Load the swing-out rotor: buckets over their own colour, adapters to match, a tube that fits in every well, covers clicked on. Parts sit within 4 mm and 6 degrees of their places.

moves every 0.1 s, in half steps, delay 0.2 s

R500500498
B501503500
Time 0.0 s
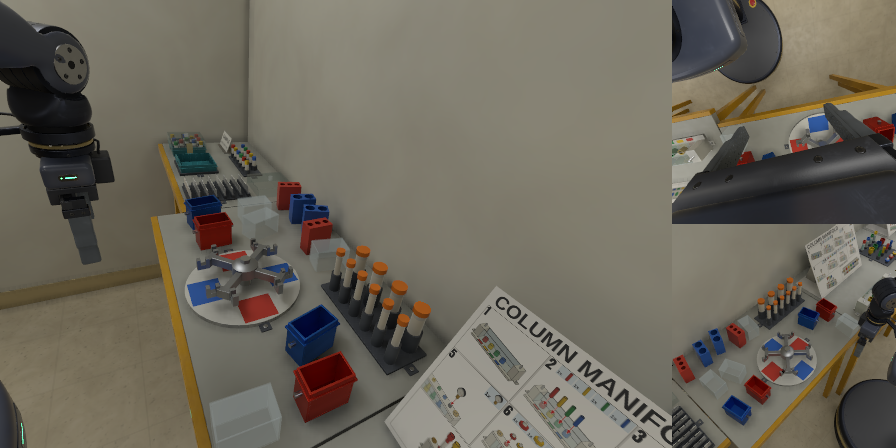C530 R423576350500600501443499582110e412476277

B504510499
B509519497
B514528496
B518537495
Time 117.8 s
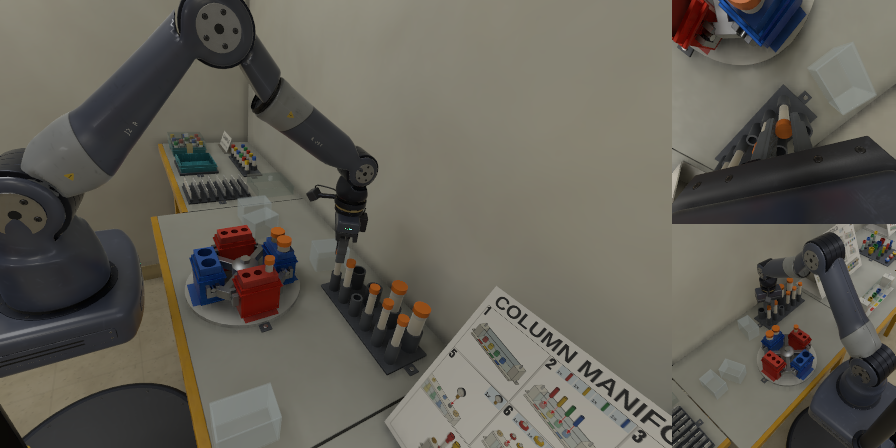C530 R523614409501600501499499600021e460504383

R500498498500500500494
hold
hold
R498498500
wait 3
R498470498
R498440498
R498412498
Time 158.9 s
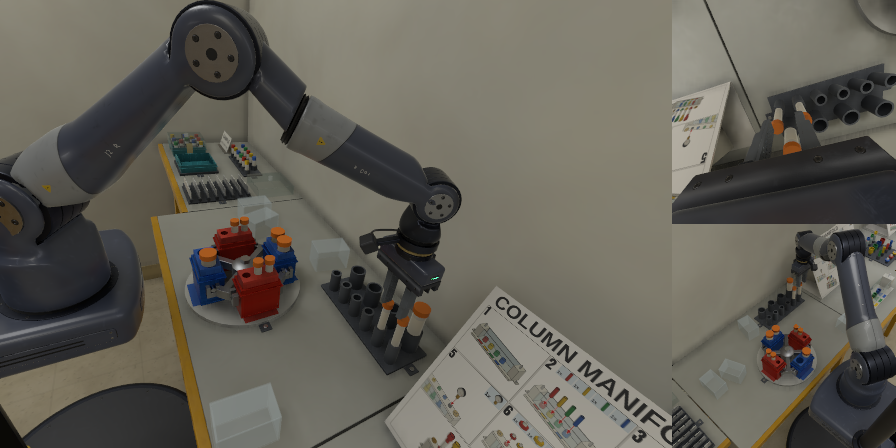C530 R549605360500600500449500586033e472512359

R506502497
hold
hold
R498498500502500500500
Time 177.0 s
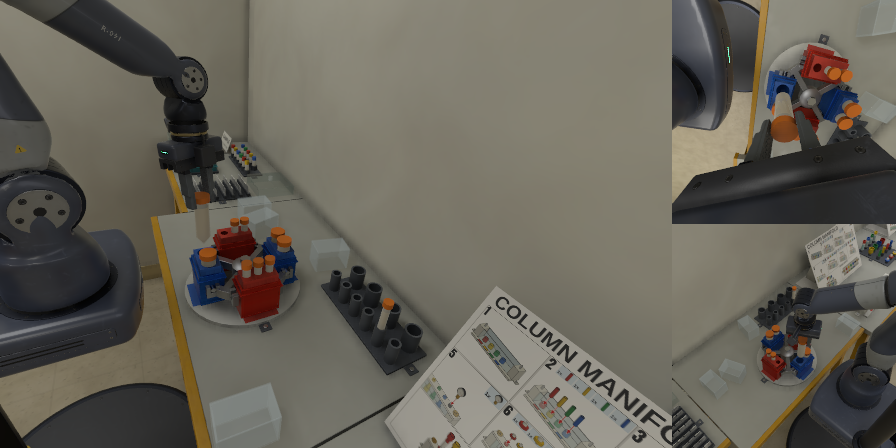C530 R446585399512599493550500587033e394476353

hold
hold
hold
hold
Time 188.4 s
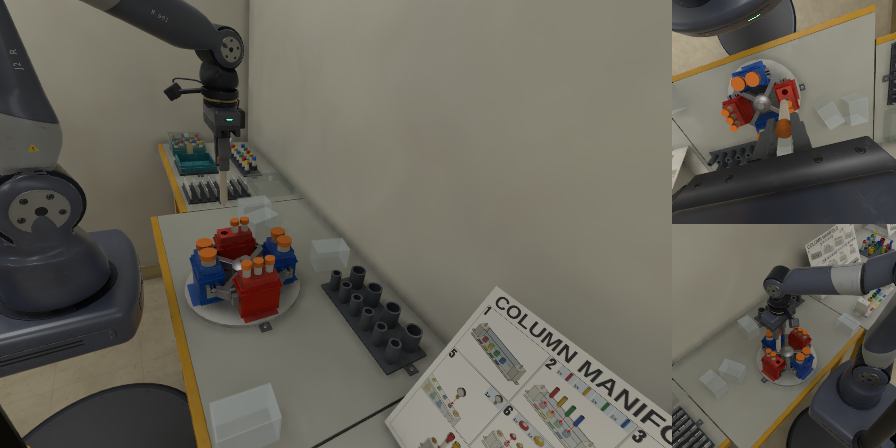C530 R450574420500600500450500586020e404476364

R500546498
R500524498
R500508498
hold
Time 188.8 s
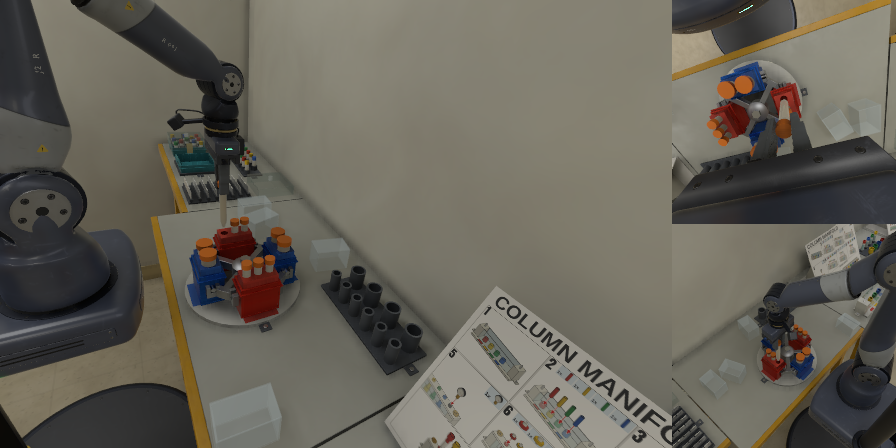C530 R450586420500600500450500586020e407476368

hold
hold
hold
R502500498
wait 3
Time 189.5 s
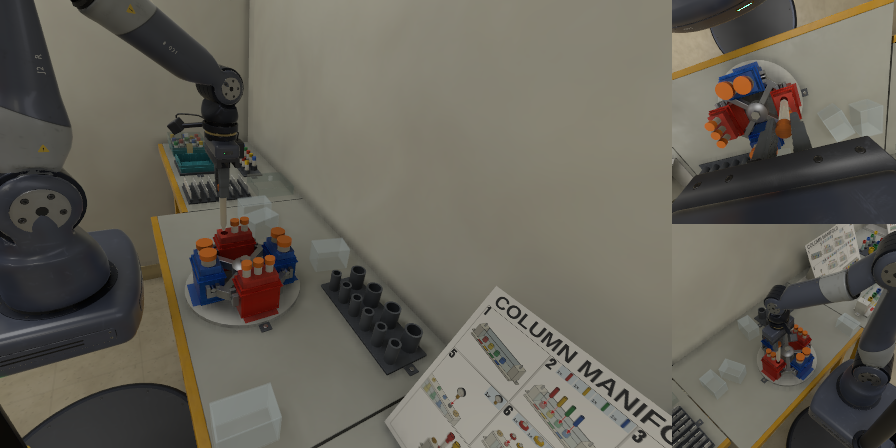C530 R451587420500600501450500586020e408477369

R502504500
R502508500500500498500
R502510500
R500512498
R500522498
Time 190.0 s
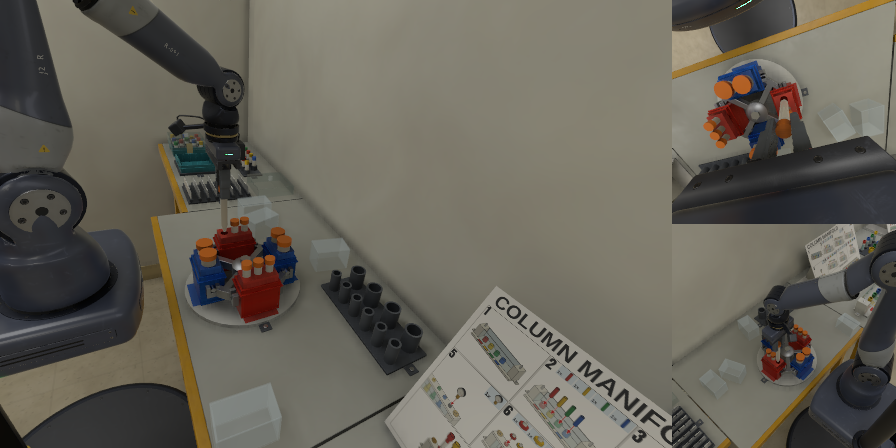C530 R451588420500600500450500586020e408477370

R500534498
R498554498
R498568498
R500570498
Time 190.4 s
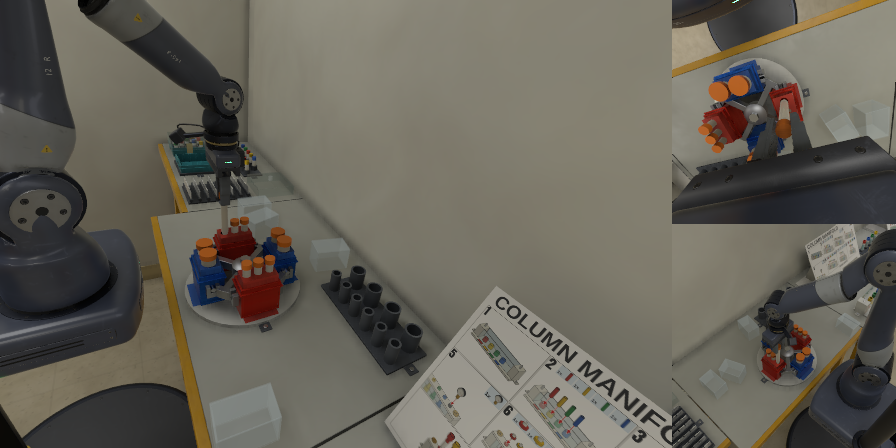C530 R451593420501600500450500586020e411477372

R500558498
R500540498
R500524498
R500512498
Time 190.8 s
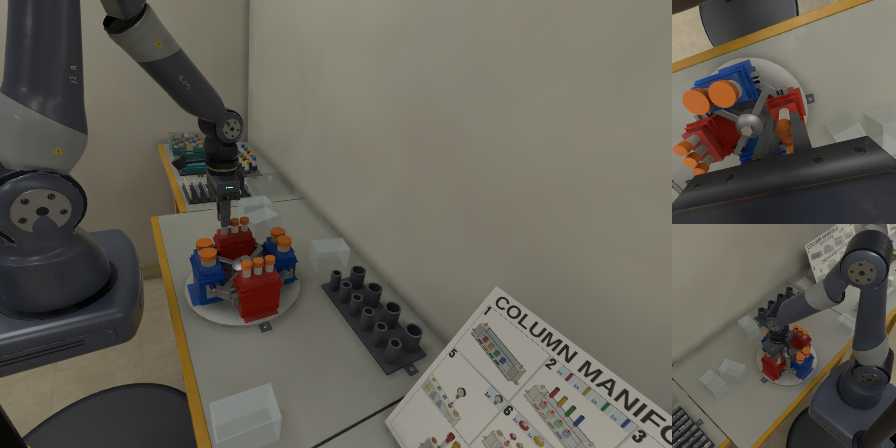C530 R451608420501600500450500586020e418481382

R500506498
hold
hold
R498500498500500500513
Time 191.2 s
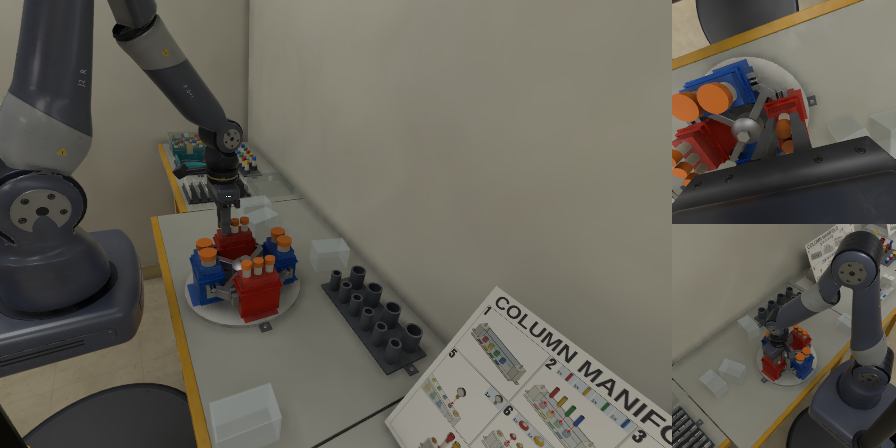C530 R451611420501600501450500586020e421482384

hold
R500500500
hold
hold
hold
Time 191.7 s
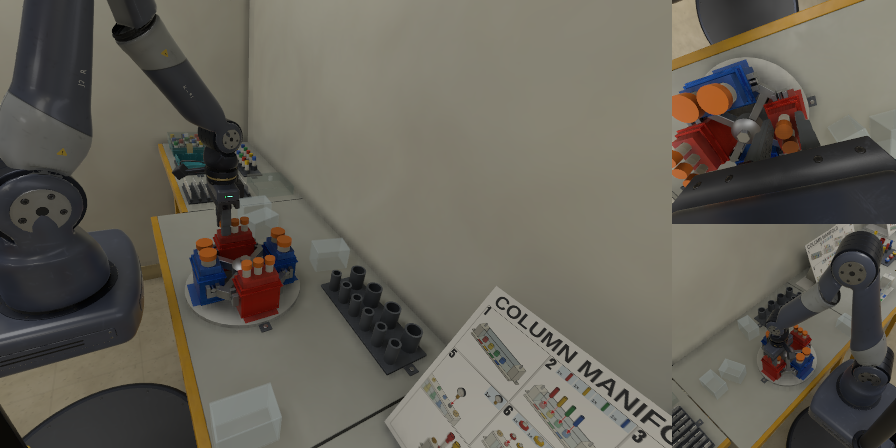C530 R451611420501600501450500586033e421482384

R500474498
R500450498
R502444502500496500500
R505456512500494500500
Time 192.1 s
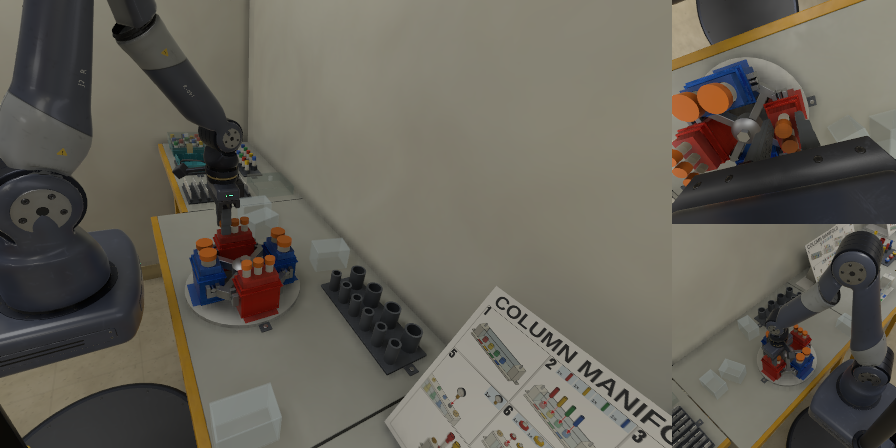C530 R451608420501600501450500586033e418480381

R509474531500490500500
R515492552500486500540
R523508572500484502540
R528518587500482502540
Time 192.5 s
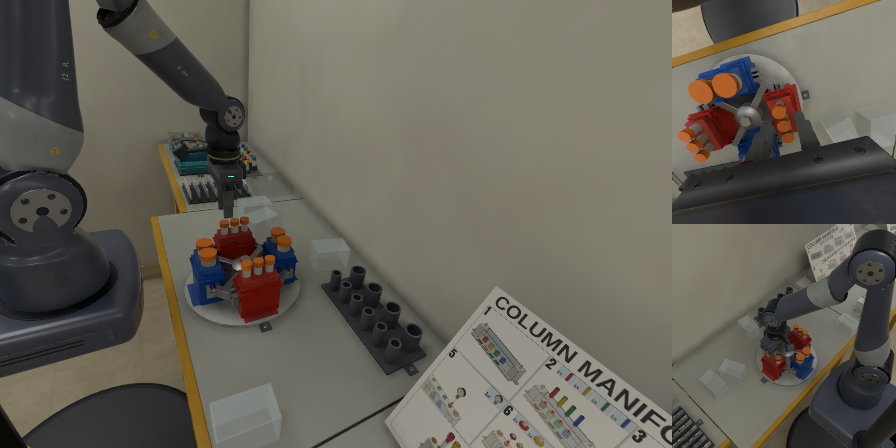C530 R452600425501600501444500583033e416480381

R528528589502482500540
R526534589502482500540
R526538585502484500533
R527540583500484500500
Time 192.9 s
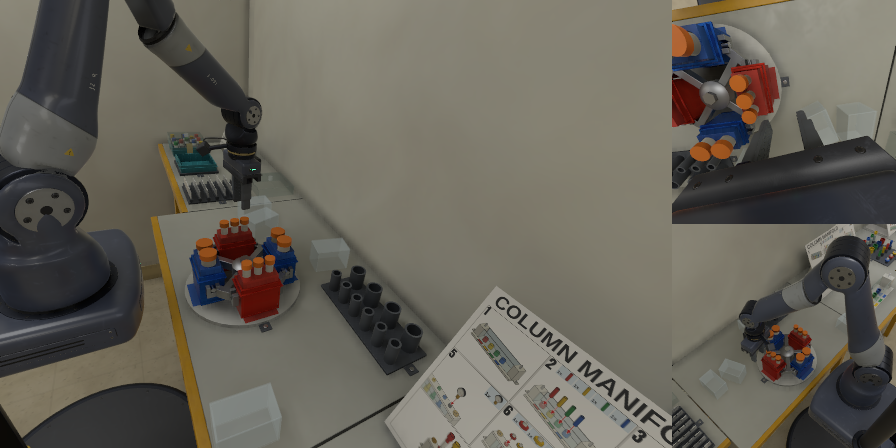C530 R458605444500600501434500575046e425488396

R523542574500484500500
R518540562502484500500
R512538539502488498500
R506534519502492498500
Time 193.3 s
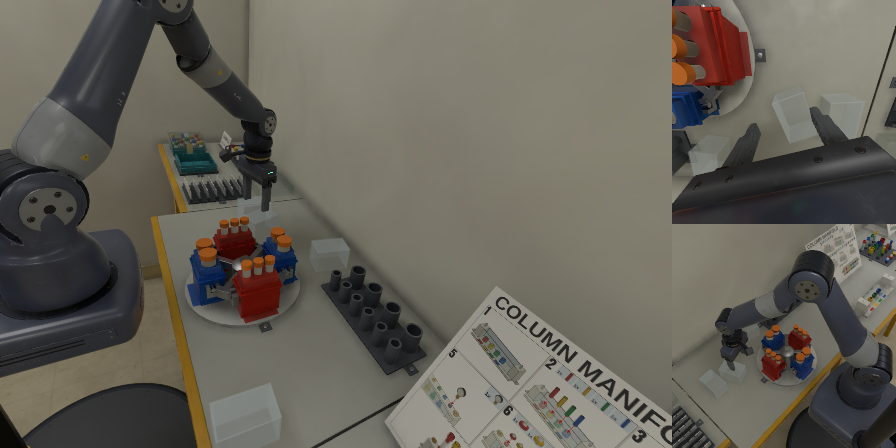C530 R463614461500600500425500567075e431499410

R502524504
R500516500
hold
R500500496
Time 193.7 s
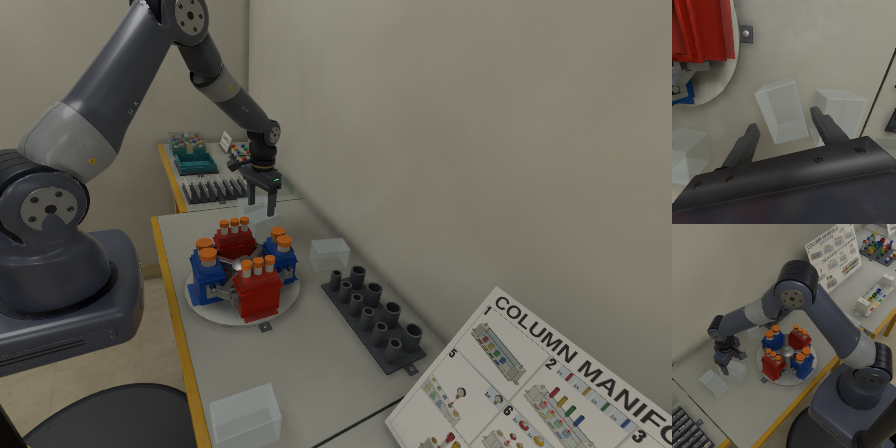C530 R465620466500600501422500563075e433503414

hold
hold
hold
hold
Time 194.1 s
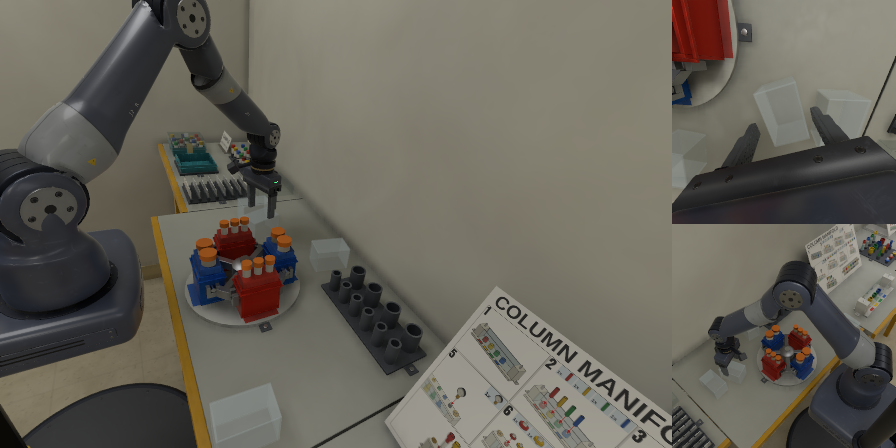C530 R465621466500600501422500563075e433503414

R498512498
R498526498
R500534498
R500534498
R500524498
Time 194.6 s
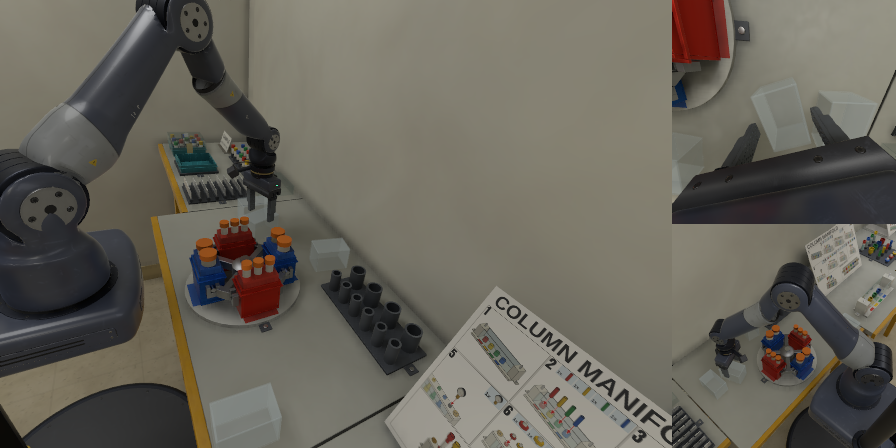C530 R464626466500600501422500563075e434505416

R498514496
hold
R500500498
hold
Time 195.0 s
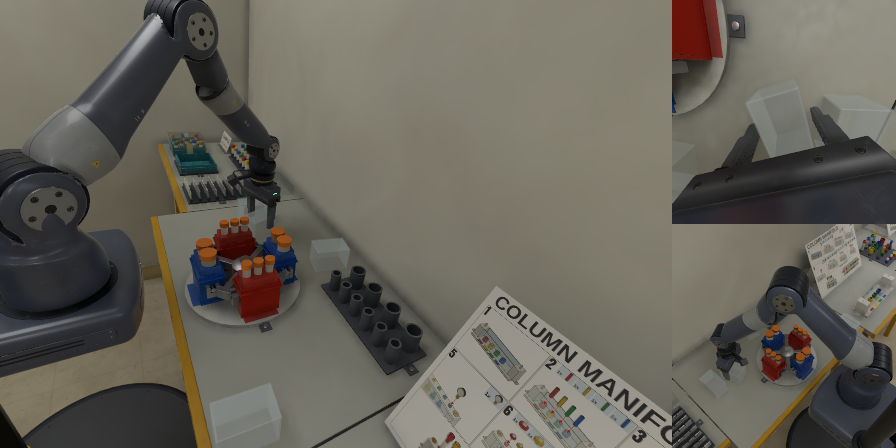C530 R464630465500600501422500563075e435508417

R500498498500500500475
hold
hold
hold
hold
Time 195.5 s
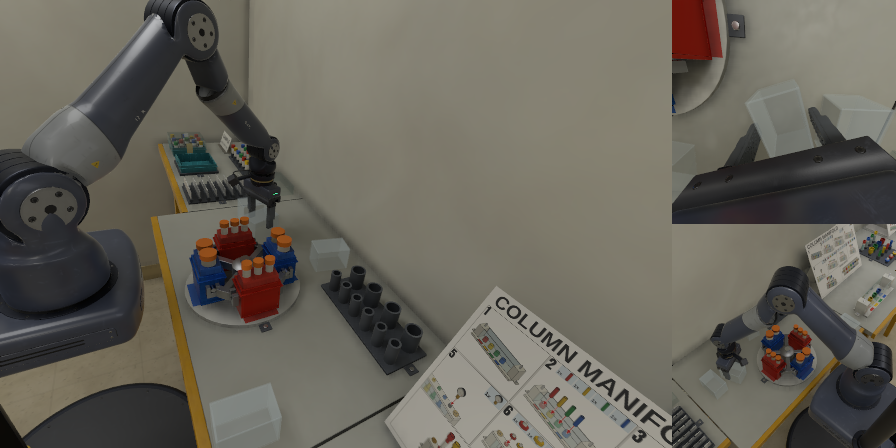C530 R465630466500600501422500563065e435508417

hold
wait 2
R500470498
R500440498
R498424496
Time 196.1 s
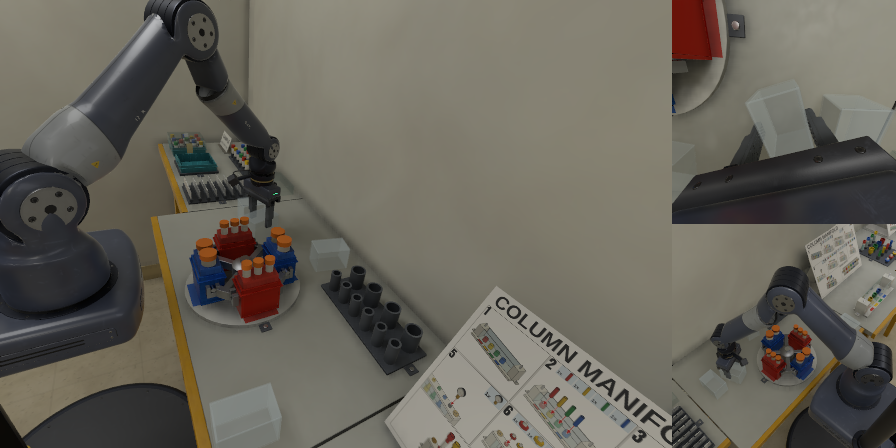C530 R465630466500600501422500563059e435506417

R497424490500502500500
R495426469500510500500
R491430445500516502500
R487428426500518502500
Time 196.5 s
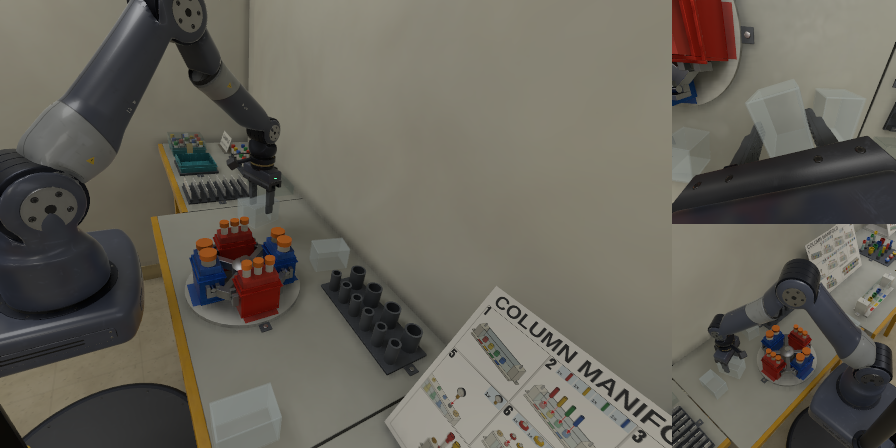C530 R464616465500600501422500563059e431500411

R483424420500518500500
R483422418500516500500
R484424416498516500500
R484426414498518500500
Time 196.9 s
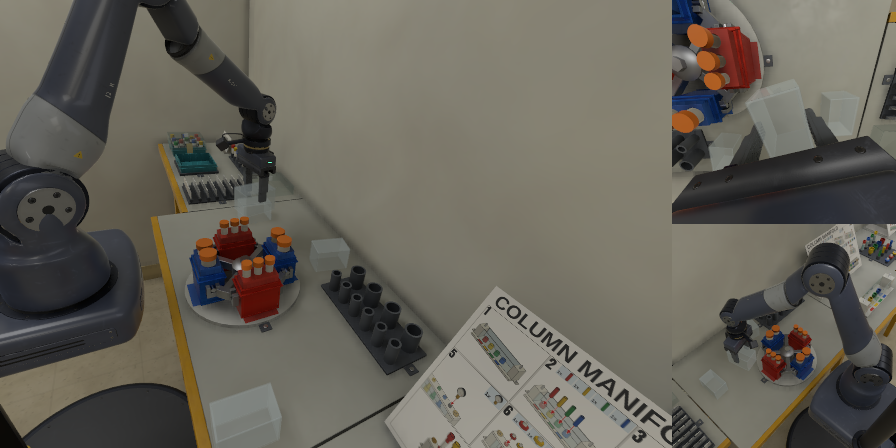C530 R462600451500600501431499572059e425488396

R484430416500518500500
R485444422500516502500
R488466435498514502500
R492502457498512500500
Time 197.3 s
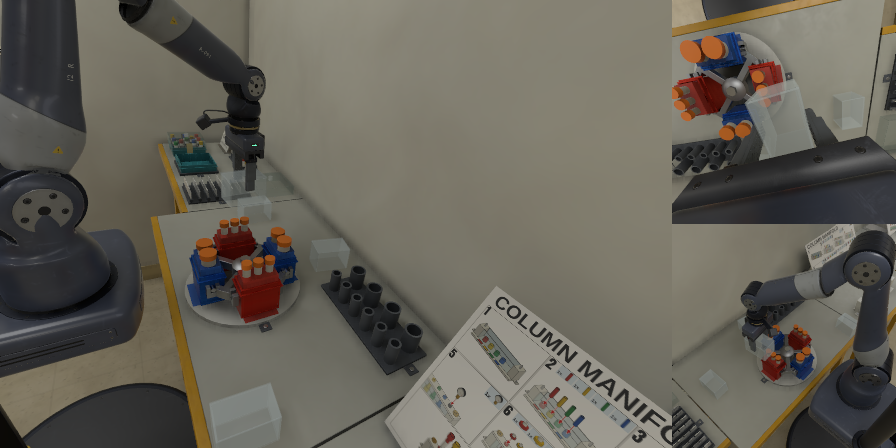C530 R458583431500600502442499582059e412478374

R496532476500510500500
R499570490
R500592496
R500590498
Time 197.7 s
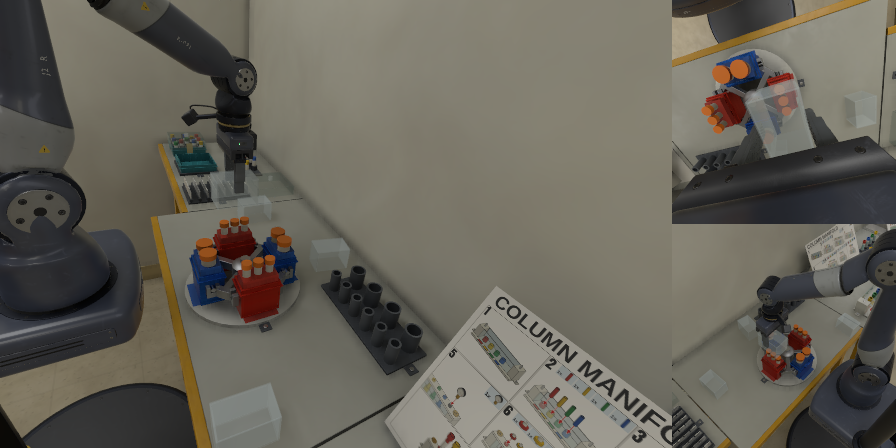C530 R456586423500600501449499586059e412478373

R500570498
R498544498
R498522500
R498508498
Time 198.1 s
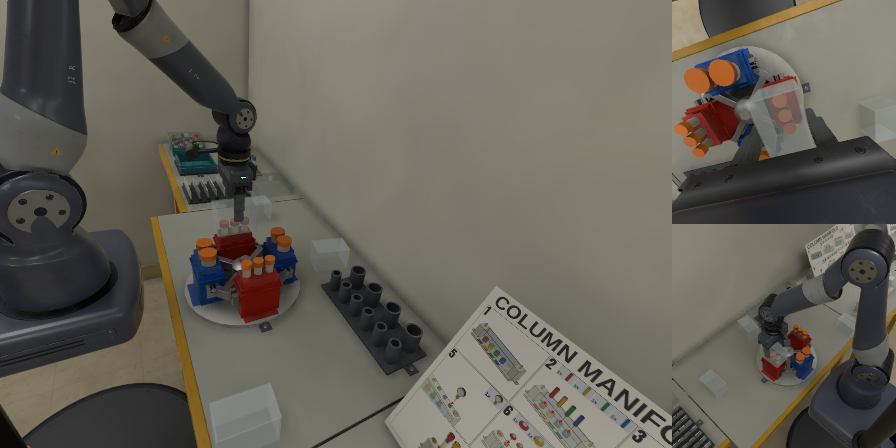C530 R456604423500600501449499586059e420481382

R500502498
hold
hold
R500500500
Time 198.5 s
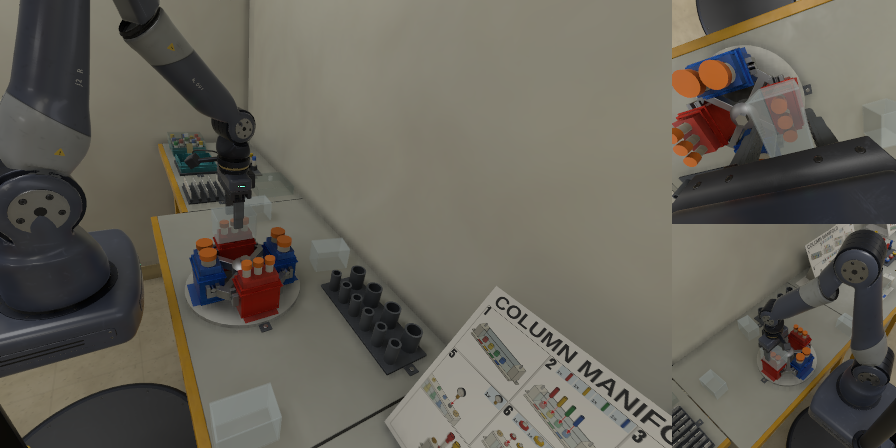C530 R456606423500600501449499586059e421482383

R500504500498502500500
R500508498
R500510498500500500500
R500510498
R500510498
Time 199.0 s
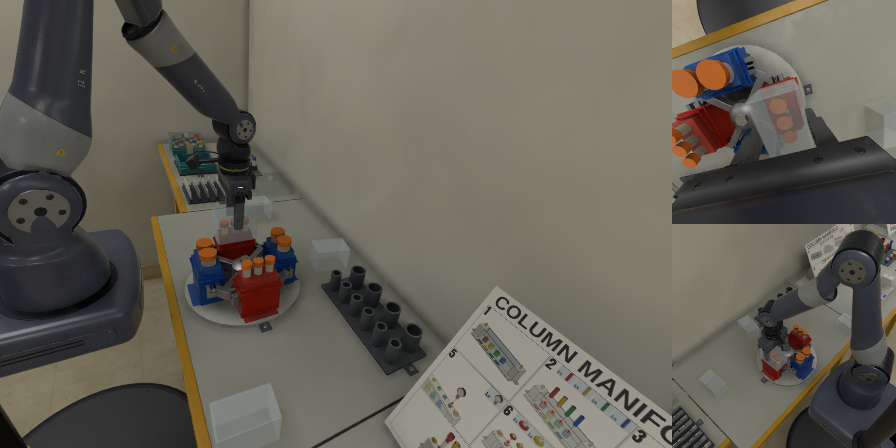C530 R456607423500600500450500586059e421482384

R500508498
R500506498
hold
hold
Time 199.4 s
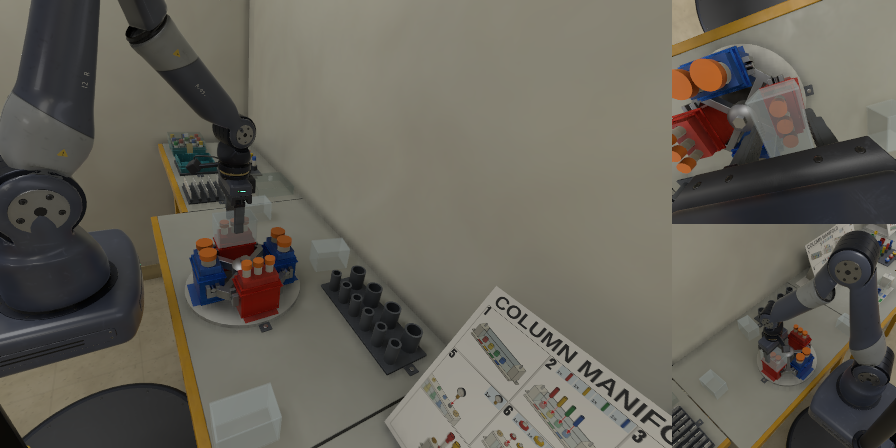C530 R457609423500600501449499586059e423483385

hold
hold
hold
hold
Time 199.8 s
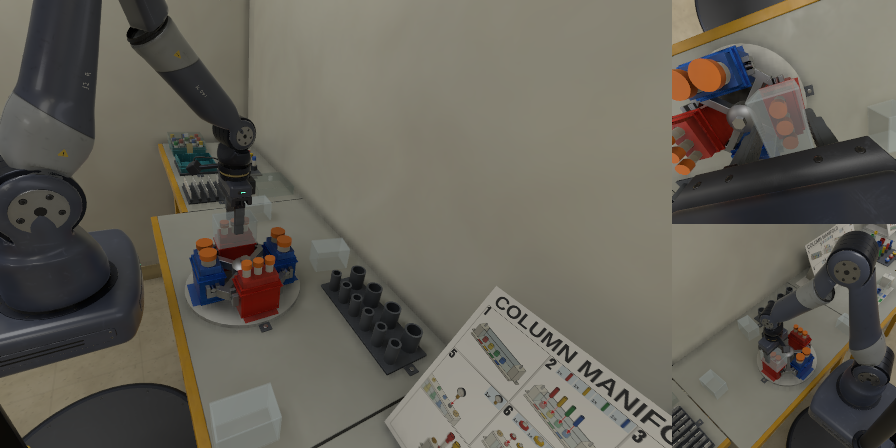C530 R457610423500600501449499586059e423483385

hold
R500506500
R500512500
R498518498
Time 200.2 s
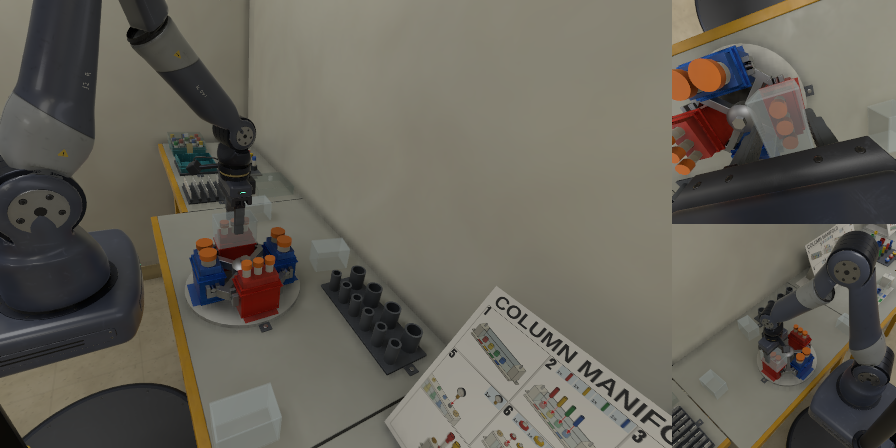C530 R457610423500600501449499586059e423483386

R500522498
R500526498
R500528498
hold
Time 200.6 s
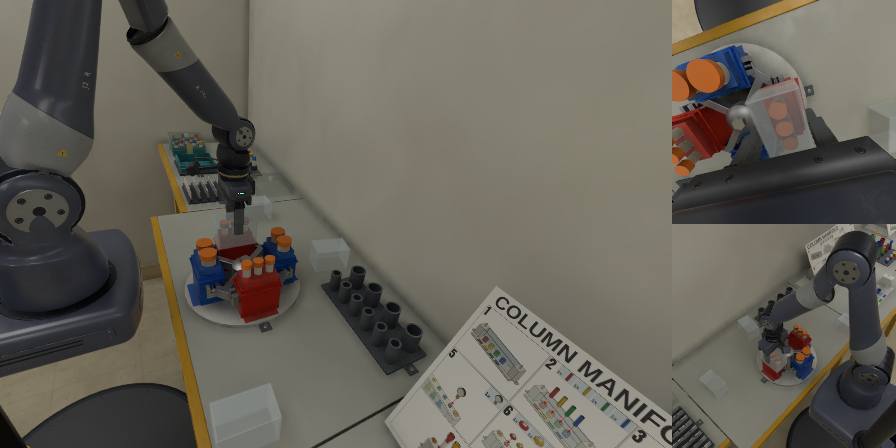C530 R456610423500600501449500586059e424483386

hold
R500518498
R500508498
R500500498
R500492498
R500490498
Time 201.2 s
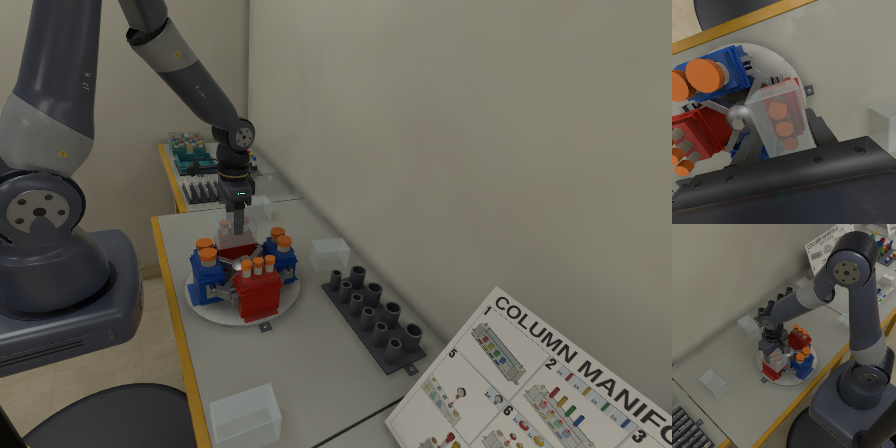C530 R456610423500600501449499586059e423483385

R500488500
hold
hold
R500496498
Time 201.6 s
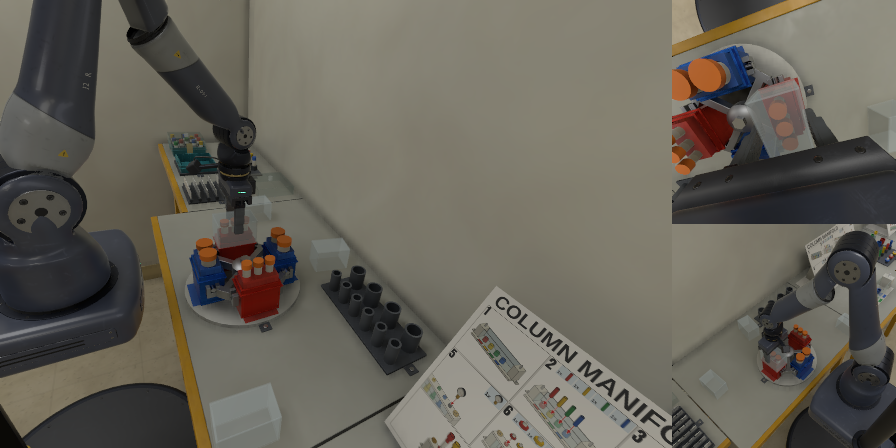C530 R457609423500600500449499586059e423483385

hold
hold
R500500498
R500504498
hold
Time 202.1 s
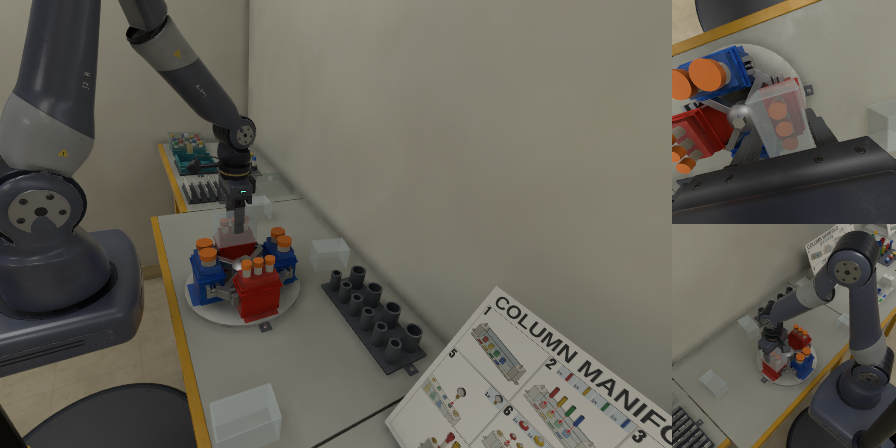C530 R457609423500600501449499586059e423483385

R498500498
hold
R500500498500500500512
hold
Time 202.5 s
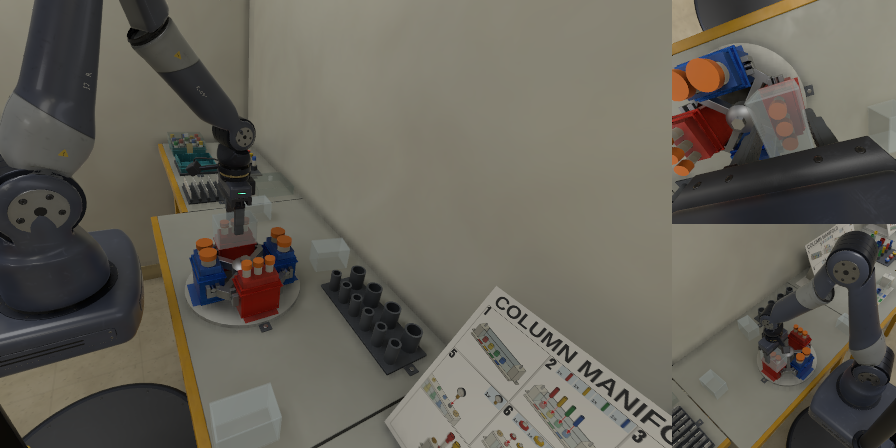C530 R456610423500600501449499586059e423483386

hold
hold
hold
hold
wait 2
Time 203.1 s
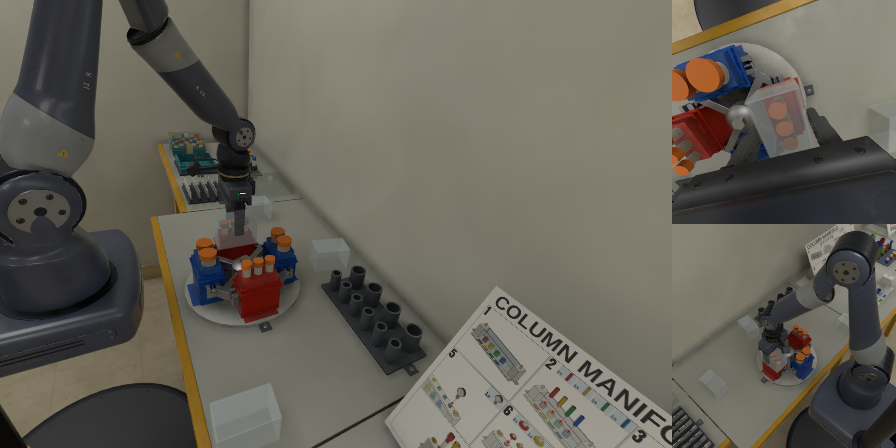C530 R457610423500600501449499586071e423483386

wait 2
R498474498
R500446500
R500428500
R500428502
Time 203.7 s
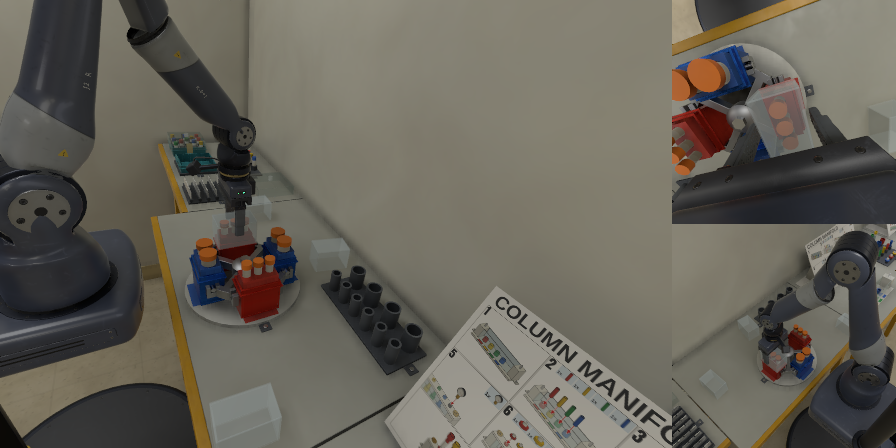C530 R457608423500600501449499586071e422483384

R500454524
R499488550500498500504
R499516574
R500530590
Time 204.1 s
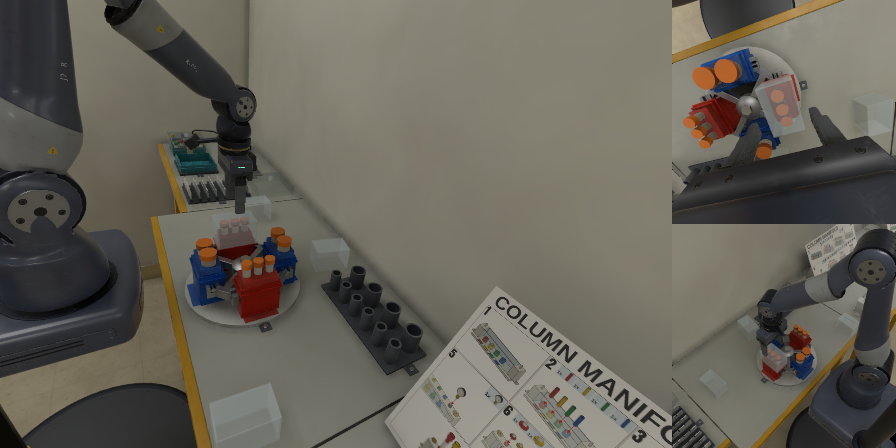C530 R456595427500600501449499586071e416480380

R499536596
R497538594
R498540592
R500542592502498500500
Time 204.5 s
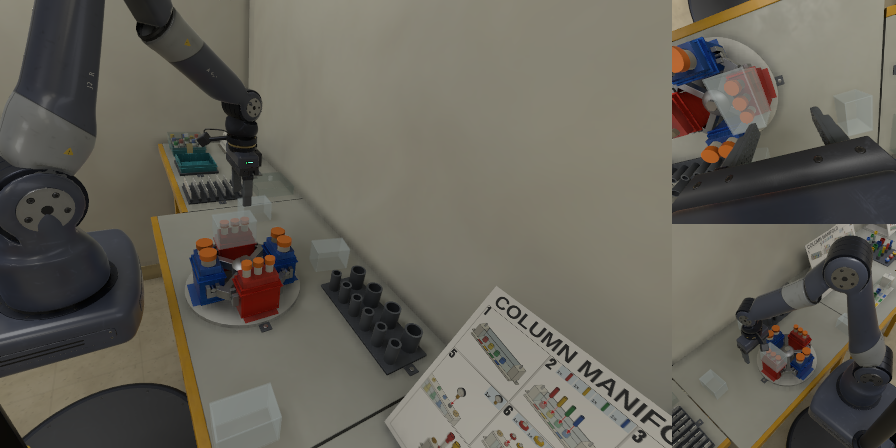C530 R456601447500600500449500586075e422487396

R500544592
R498542588
R498542590
R498540586
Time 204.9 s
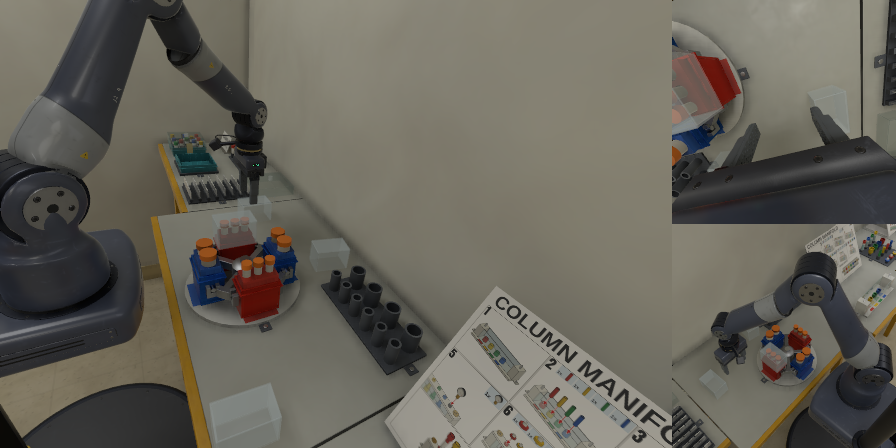C530 R456609464500600500448500585075e426495408

R500536570500498500500
R500526548
R500516526
R499510512
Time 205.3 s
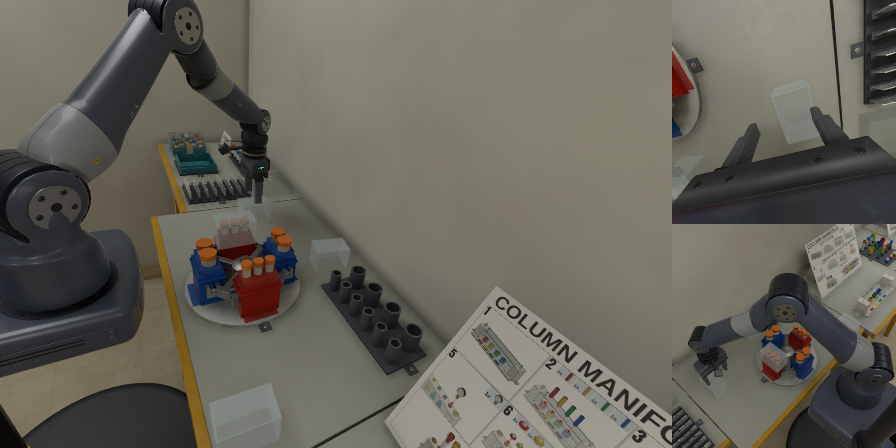C530 R455619484500600500447500585075e428510423

hold
hold
R500498498
hold
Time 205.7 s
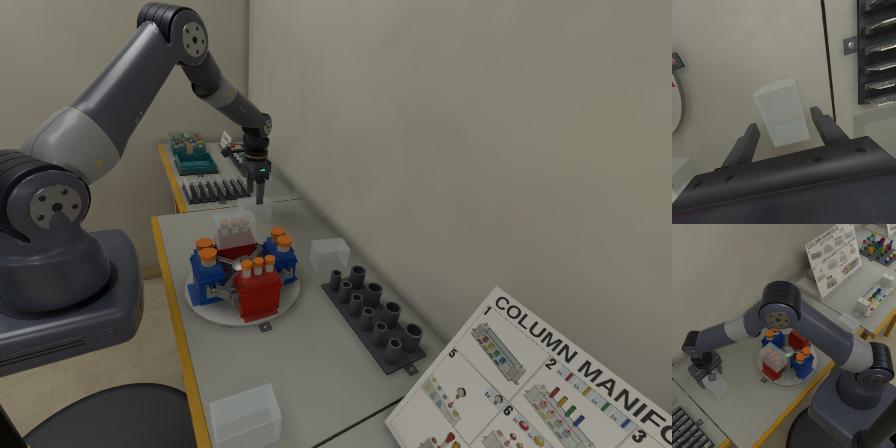C530 R455621487500600500447500585075e428511425

R500500498
R500510498502500498500
R500524496502498498500
R498534496
R500534498
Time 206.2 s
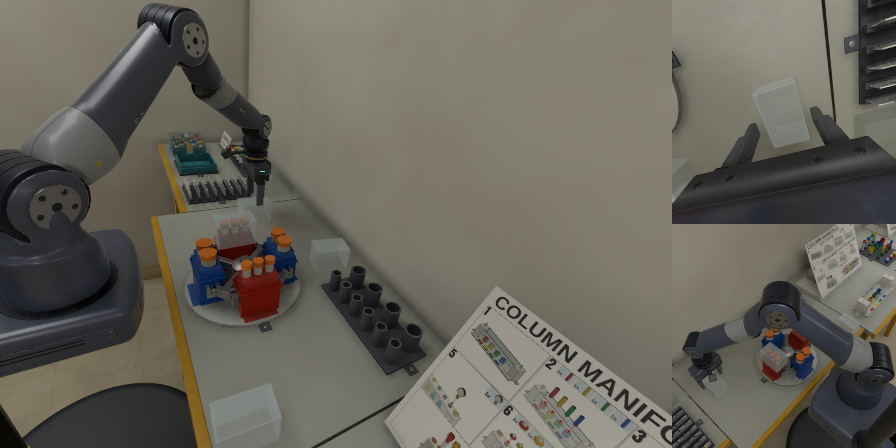C530 R455624487501600501447499585075e428512425

R500524498
R500512498
R498506498
hold
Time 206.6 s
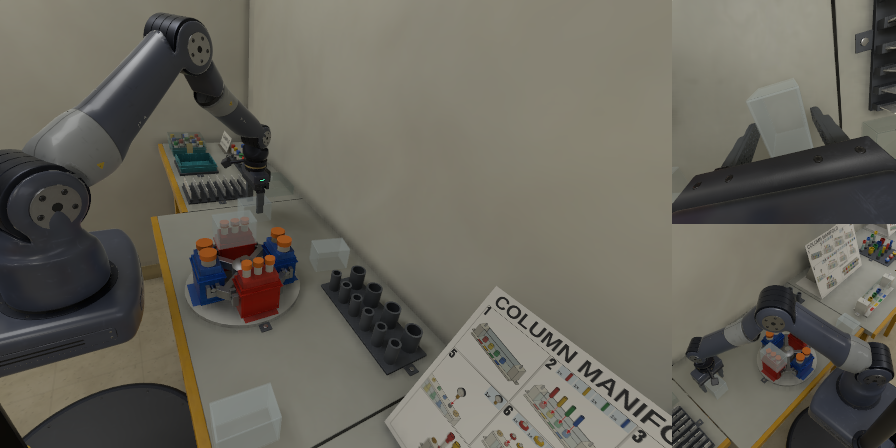C530 R455630487501600501446499584075e429516427

R500498498
R500496498500500500475
hold
hold
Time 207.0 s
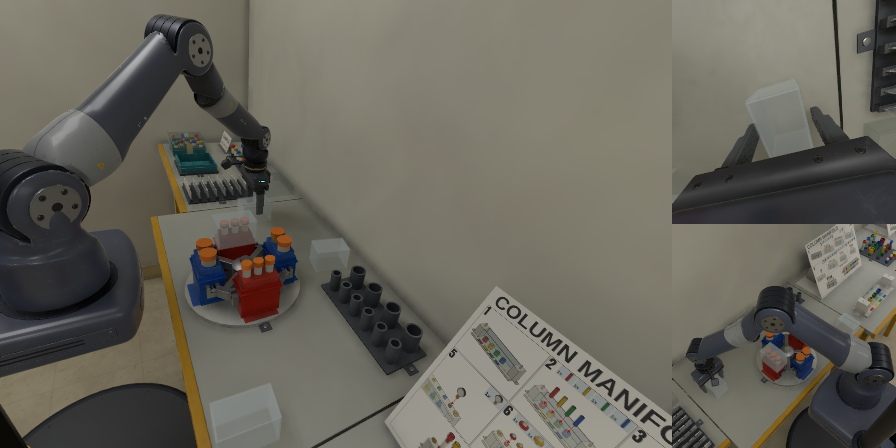C530 R455630487501600501446499584074e429516428

hold
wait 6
R498498496
hold
hold
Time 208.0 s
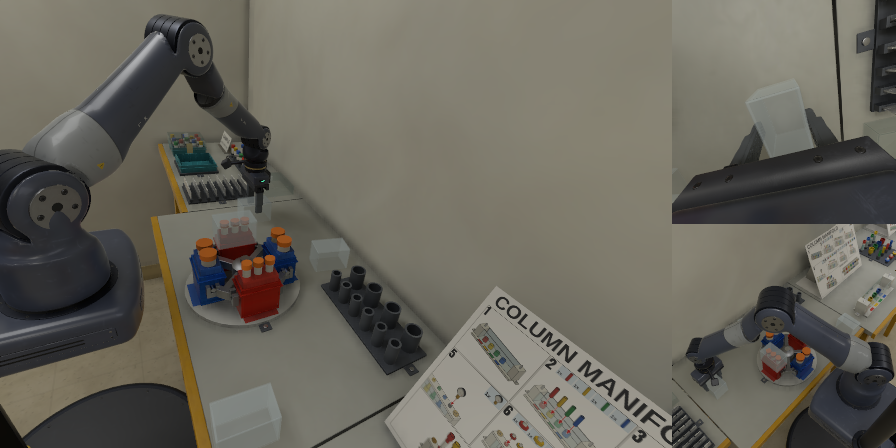C530 R455630487500600501446499584059e429516428

R500498498
hold
R500494498
R500470498
R500440498
R500418498
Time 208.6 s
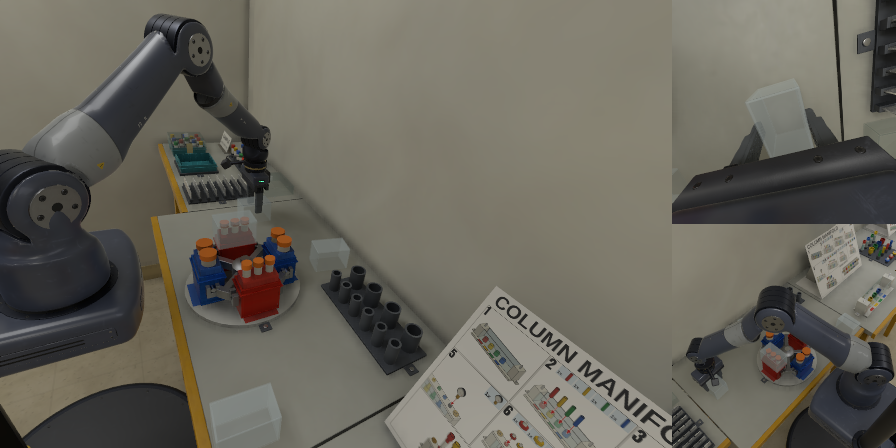C530 R455629487500600501446500584059e429514427

R500408498
R501430492500494500500
R503456486500484500500
R506478478500476500500
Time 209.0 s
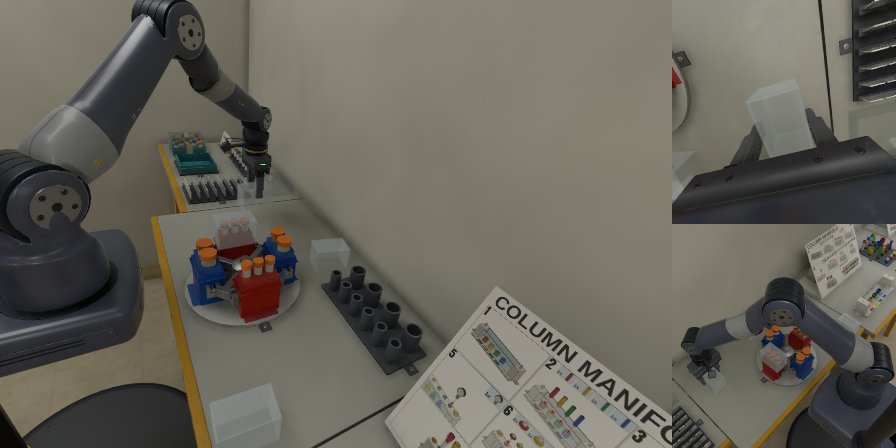C530 R455612487501600501446499584059e426506420

R511480473500470500500
R516478459500468500500
R521474448500468500500
R526468436500466500500
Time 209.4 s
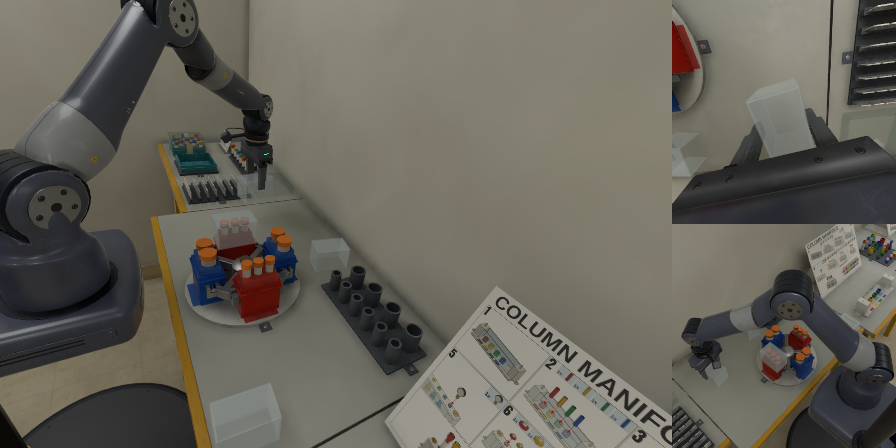C530 R457607482501600501431500572059e427502416

R529466428500464500500
R529466428500464500500
R529466426498464500500
R529464426498462500500
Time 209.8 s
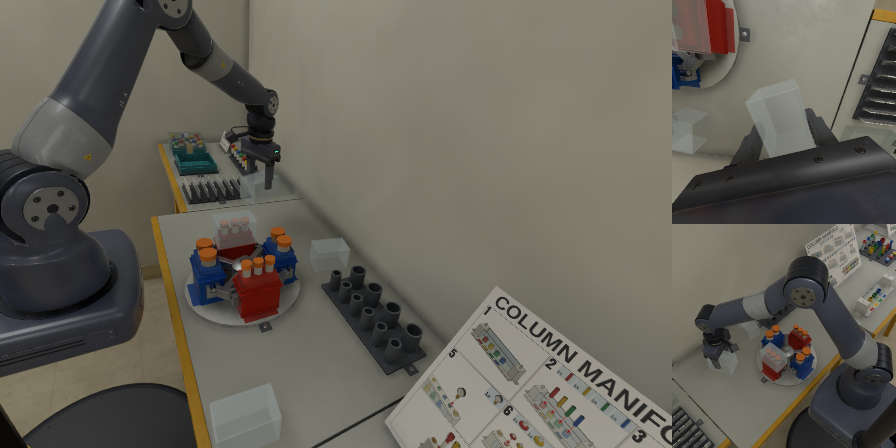C530 R463601468500600502415499552059e427494405

R529464426500462500500
R529466426500464500500
R529466428498464500500
R529468428498464500500
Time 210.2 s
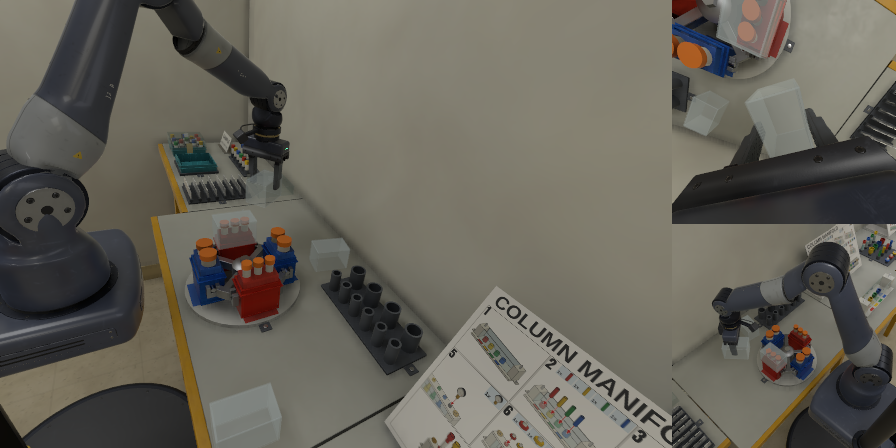C530 R470593453500600502404500526059e427488394

R529468428500462500500
R531468427500462500500
R529470428500464500500
R529472428500464500500
